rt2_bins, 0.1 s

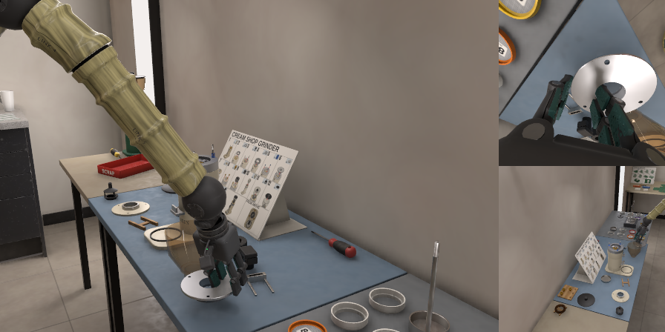R 807 -437 83, 25 23 -94, -68 73 0, 43. Base. Camera 588 -1311 594, 28 92 -27, 95 -30 -1

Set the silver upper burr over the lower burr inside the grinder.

0 128 130 139 128 128 128 179 128 128 128
